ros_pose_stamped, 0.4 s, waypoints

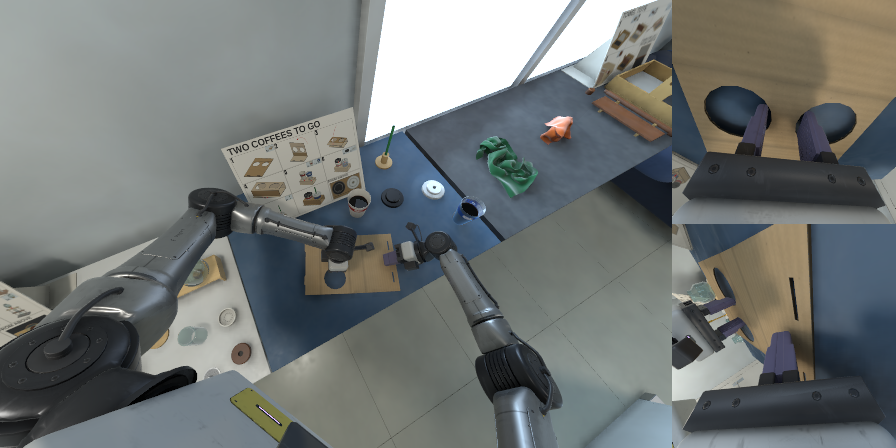R 493 -5 796, -43 65 -62, 34 -52 -78, 0. L 393 143 800, -6 9 -99, -83 -55 0, 39. Base. Camera 213 31 1524, 38 22 -90, 51 -86 0
right_pose: {position: {x: 0.4929, y: -0.0052, z: 0.7963}, orientation: {x: -0.863, y: -0.260, z: 0.126, w: 0.415}}
right_gripper: {position: 0.0000}
left_pose: {position: {x: 0.3930, y: 0.1428, z: 0.8004}, orientation: {x: -0.880, y: 0.472, z: 0.049, w: 0.026}}
left_gripper: {position: 0.0391}
base: {forward: 0.0000, left: 0.0000, turn_left: 0.000}

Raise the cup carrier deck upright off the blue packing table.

right_pose: {position: {x: 0.4924, y: -0.0056, z: 0.7920}, orientation: {x: -0.865, y: -0.260, z: 0.124, w: 0.412}}
right_gripper: {position: 0.0010}
left_pose: {position: {x: 0.3984, y: 0.1321, z: 0.8300}, orientation: {x: -0.860, y: 0.460, z: 0.193, w: 0.103}}
left_gripper: {position: 0.0345}
base: {forward: -0.0001, left: 0.0000, turn_left: 0.000}
